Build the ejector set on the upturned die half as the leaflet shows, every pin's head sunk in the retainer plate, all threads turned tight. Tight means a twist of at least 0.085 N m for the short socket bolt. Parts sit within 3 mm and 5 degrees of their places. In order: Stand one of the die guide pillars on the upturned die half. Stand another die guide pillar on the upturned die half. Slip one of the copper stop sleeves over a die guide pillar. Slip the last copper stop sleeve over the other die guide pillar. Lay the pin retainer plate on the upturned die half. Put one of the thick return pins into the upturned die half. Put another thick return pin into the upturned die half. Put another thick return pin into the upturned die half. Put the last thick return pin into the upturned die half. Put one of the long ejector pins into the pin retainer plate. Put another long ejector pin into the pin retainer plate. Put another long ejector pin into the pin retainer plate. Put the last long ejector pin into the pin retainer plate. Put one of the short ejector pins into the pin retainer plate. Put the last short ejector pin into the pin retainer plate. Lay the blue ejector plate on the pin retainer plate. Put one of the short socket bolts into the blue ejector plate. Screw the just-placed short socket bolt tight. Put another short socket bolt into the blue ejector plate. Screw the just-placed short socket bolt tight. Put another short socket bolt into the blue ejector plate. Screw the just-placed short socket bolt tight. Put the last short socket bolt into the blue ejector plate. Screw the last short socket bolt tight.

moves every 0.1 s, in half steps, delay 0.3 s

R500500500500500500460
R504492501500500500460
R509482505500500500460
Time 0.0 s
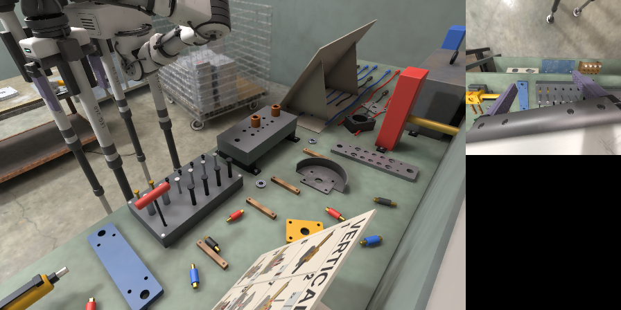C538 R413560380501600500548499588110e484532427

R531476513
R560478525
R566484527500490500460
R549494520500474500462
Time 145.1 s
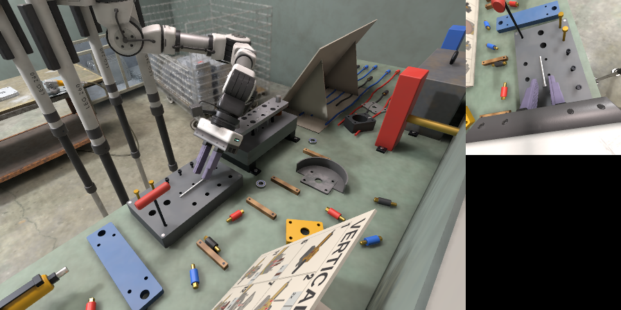C538 R474611366457577453427500568022e498569484

R500508500
hold
hold
R500500500500500500478
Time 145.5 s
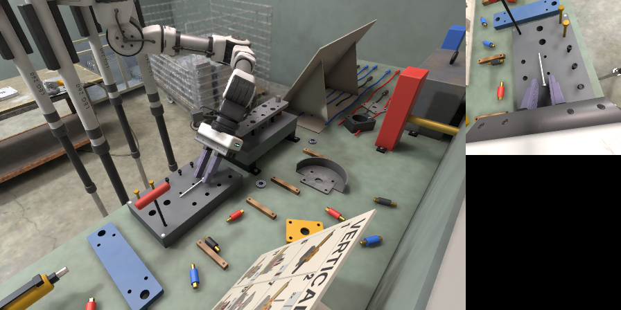C538 R474613366457577453427500568022e498570484

hold
hold
hold
hold
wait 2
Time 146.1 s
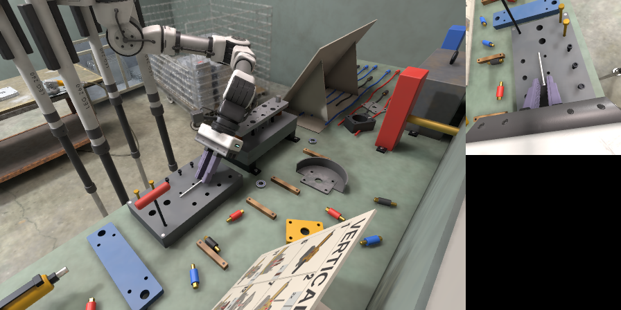C538 R474613366457577453427500568011e498570484

hold
R500486500
R500468500
R500438503
R501414508
R500398521
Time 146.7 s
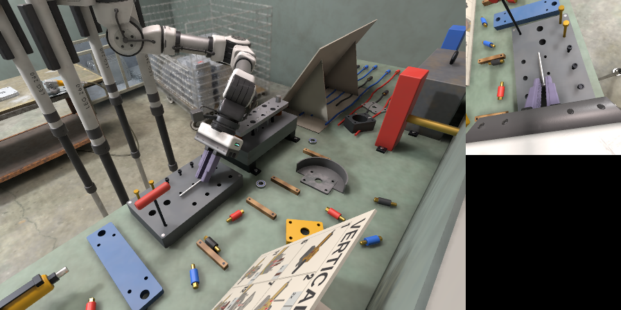C538 R474610366457577453427501568011e498569484

R500400531501502498500
R501424535508504491500
R503454534514506480500
R506476534519508471500
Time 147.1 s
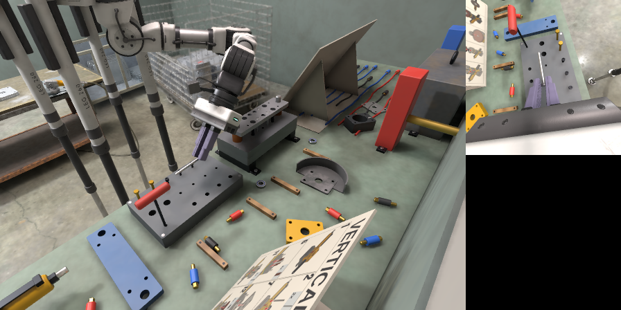C538 R474589371458578453427501568011e499559487

R507486532522510468500
R506490534522510468500
R509492536522510468500
R511492543522510468500
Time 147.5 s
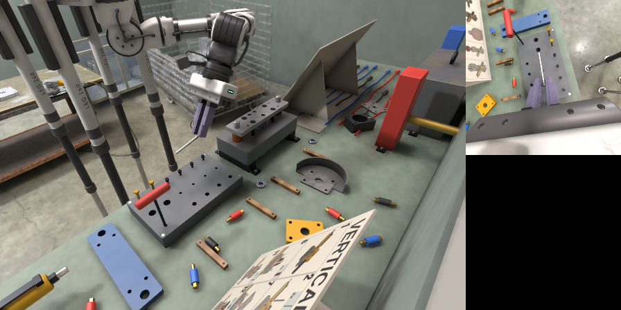C538 R475584377469588465431505572011e500545487

R511490546522510468500
R515490547522510468500
R518490547520510470500
R522490545520510470500
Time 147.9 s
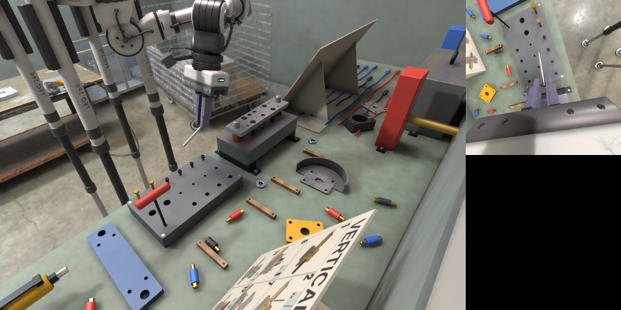C538 R477582386491598482438509578011e498531486

R525490542520510467500
R527490539520508467500e488458492
R530488539522508468500e494476492
R534486537522510468500e499490489
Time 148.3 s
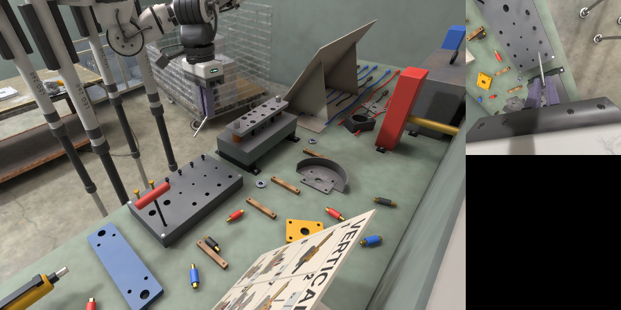C538 R481580394509599494445510583011e495520486

R538486535522510468500e495482490
R541486532522510468500e489468491
R542484531522508468500
R540484526520510467500
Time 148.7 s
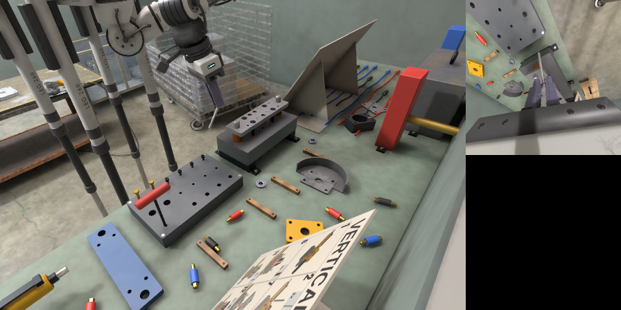C538 R488577402531595507453509588011e494516484

R540486524520510467500
R536488520522510468500
R530488517520508470500e498488477
R530492517518508473500e507510485
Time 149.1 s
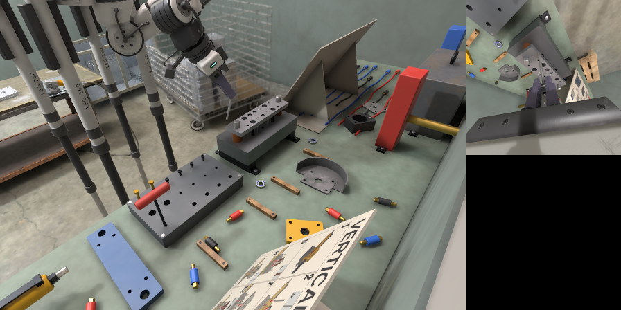C538 R498574408555581519462505592011e491508482

R533496520514506478500e506512500
R529506519
R520514514
R512512508500500500500
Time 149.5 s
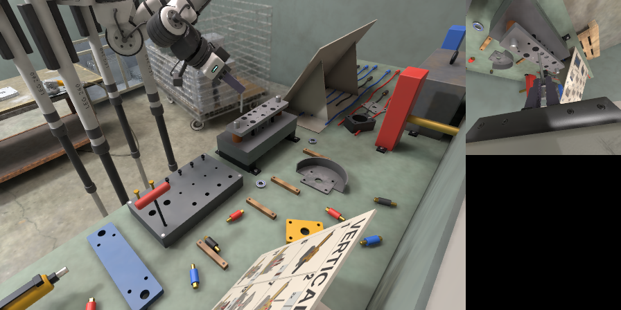C538 R503572411568569524467500594011e491508480

hold
hold
hold
hold
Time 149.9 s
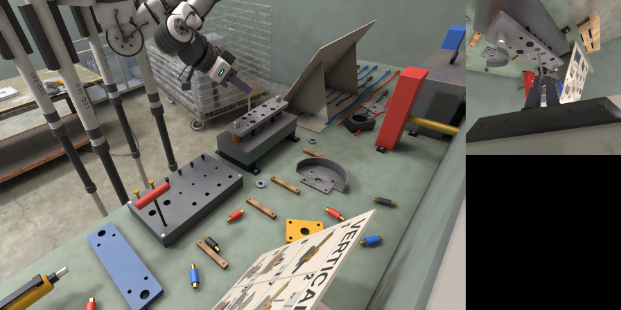C538 R506574413570567525467500594011e491508481

R500504500
R501508498
R501510498499500502500
R501508498
R500510500
R500512500
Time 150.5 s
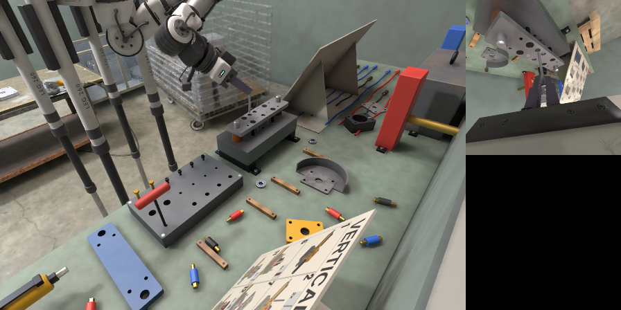C538 R506575413570568524467500594011e492509481

R500516500
R500518500
R500532500
R502546501
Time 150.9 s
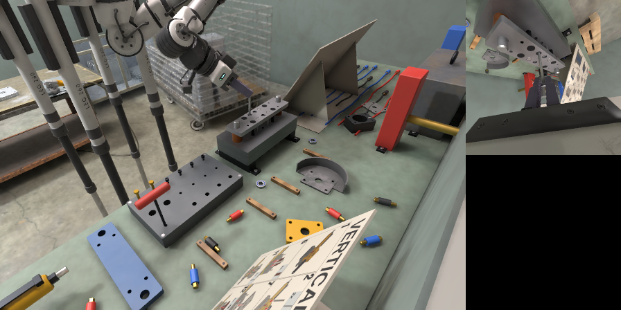C538 R506578413569568524467500594011e492510481

R502554501
R500550500
R500536500
R500520500
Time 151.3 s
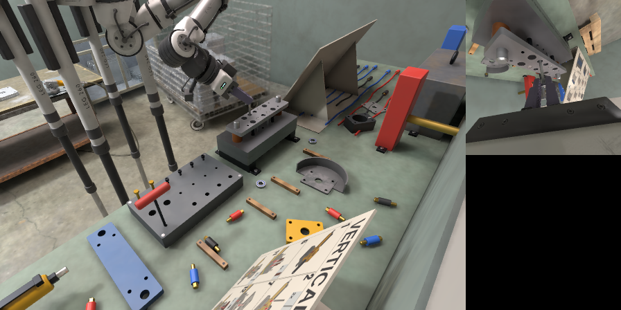C538 R507585413569568524467500594011e495514479

R500508500
hold
hold
hold
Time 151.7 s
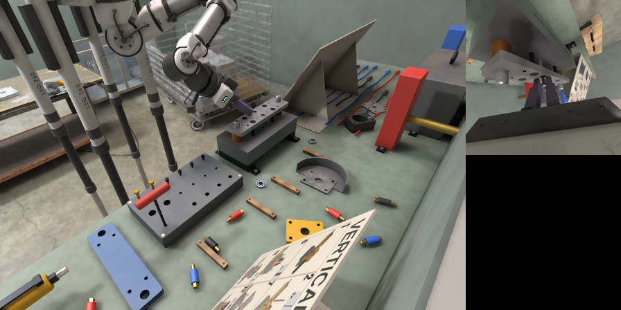C538 R507591413569568524467500594011e496517477

R500500500500500500511
hold
hold
hold
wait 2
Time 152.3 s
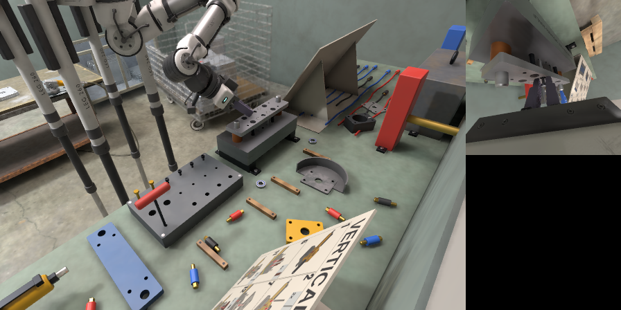C538 R507592413569568524467500594022e496517477

R500486500
R495474496
R476464479
R456466460499498502500e505498454
R451480456492492512500
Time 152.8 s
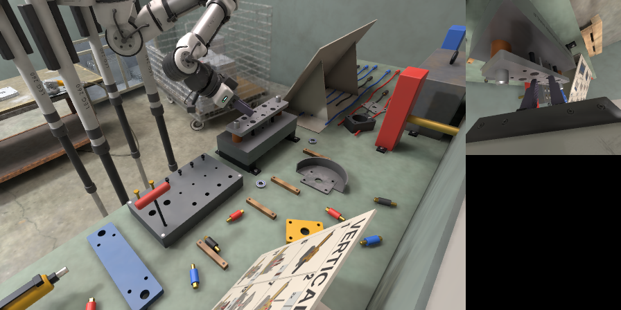C538 R506589413569568524467500594022e495515477

R454498461486486522500
R447510458482482527500
R432514445483482530500e505514451
R420516430483482530500e499504433
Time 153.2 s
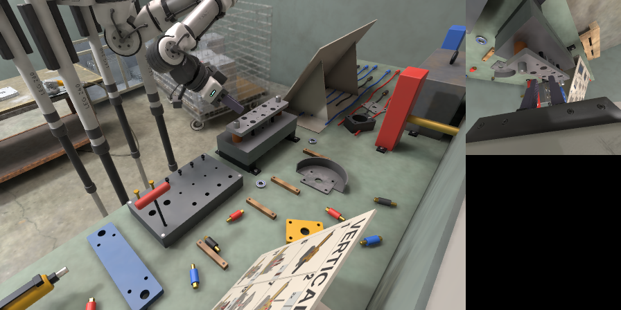C538 R497585405563574524462502593022e496517471

R414516425481480529500e499510431
R410516424481480529500
R412516425481482529500
R413516423481482529500
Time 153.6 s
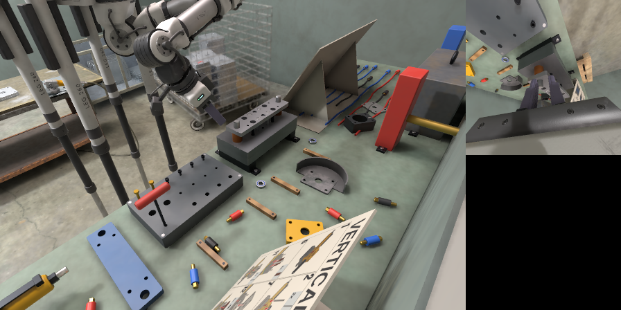C538 R480588390541589520448505585022e497519459

R414514425481482529500
R425510434483482530500
R439510445483482530500
R449510454482482527500
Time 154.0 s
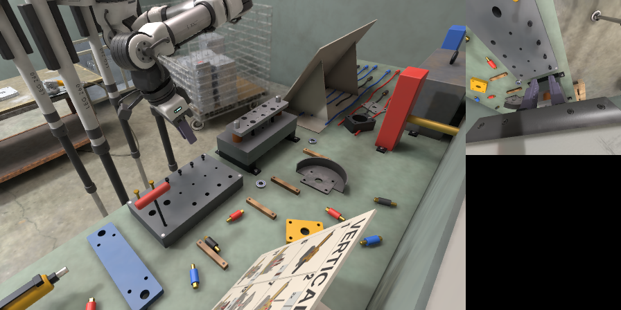C538 R464591377523596513437504578022e497526446

R454512458483484523500
R451526456490490515500
R449538452
R463542466
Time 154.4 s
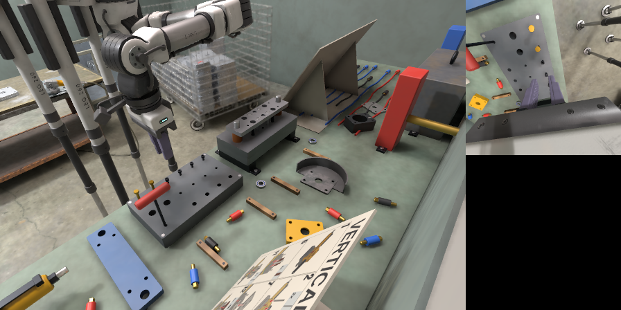C538 R453593366503600503428500569022e498534442

R482534484e494522476
R497520497e500516494
Re502506501
hold
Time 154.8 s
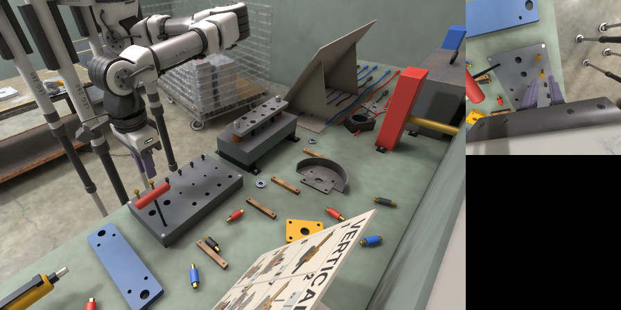C538 R445601359501600502427499568022e495539433

hold
R503510500
R504522498498500499500
R504528498
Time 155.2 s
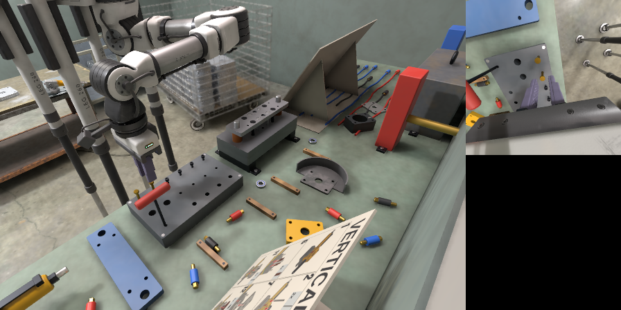C538 R445602359501600501427500568022e496539433

R502524501
R500512500
R500504500
hold
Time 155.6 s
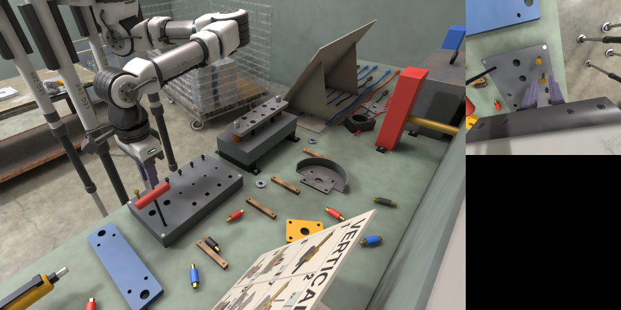C538 R446606359501600501427500568022e496541434

R500500500500500500486
hold
hold
hold
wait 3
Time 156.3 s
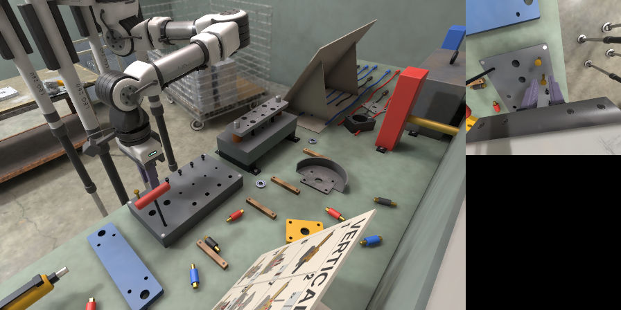C538 R446607359501600501427500568012e496542433

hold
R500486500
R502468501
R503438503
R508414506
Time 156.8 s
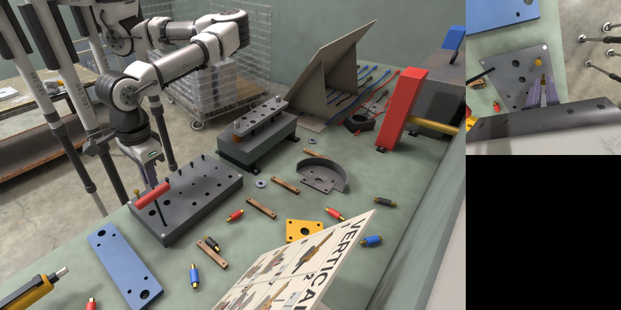C538 R446606359501600501427500568011e496541433

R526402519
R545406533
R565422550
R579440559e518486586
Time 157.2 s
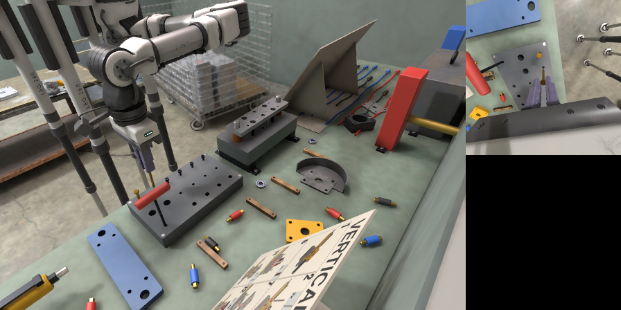C538 R449588362501600500427501568011e496533437

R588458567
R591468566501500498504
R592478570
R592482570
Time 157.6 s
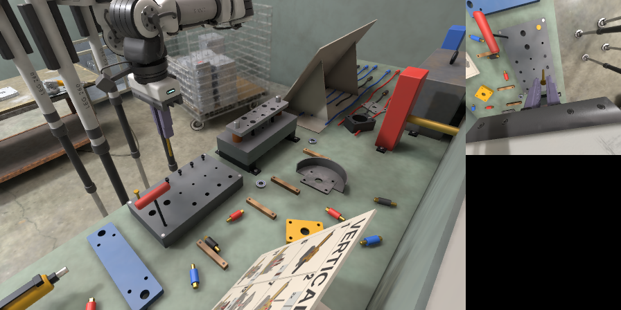C538 R466576374501600500427500568011e499529454

R595488570e492482596
R595490570e486478593
R595492570e486490585
R594492569
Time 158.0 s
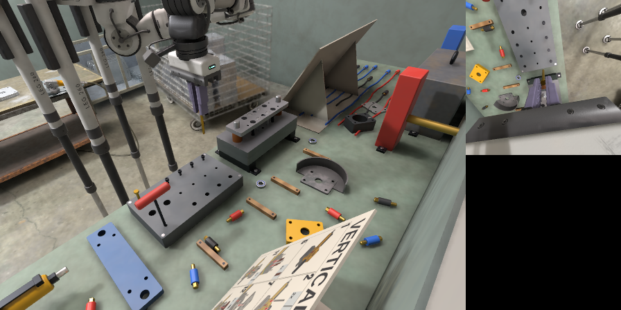C538 R482573387501600501427500568011e500529474

R595492570
R594496569e480492564
R588504567e478484557
R579514559e482492545
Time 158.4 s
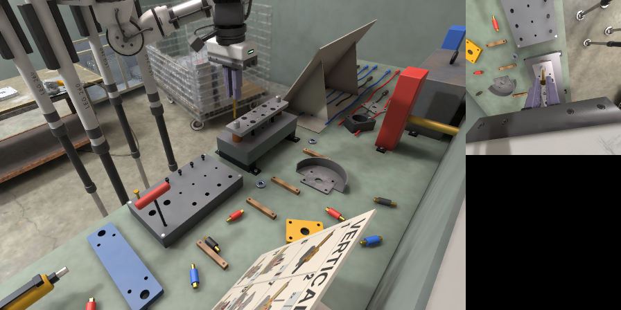C538 R504571403501600501427500568011e497528490

R554524538e491508529
R529528519
R509520505
hold
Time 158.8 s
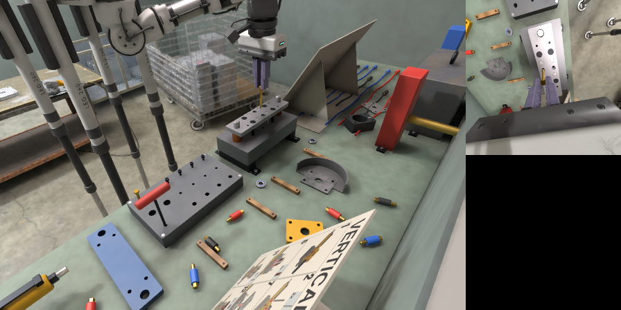C538 R517574413501600501426500568011e493527499

hold
hold
R497502497
R494506495
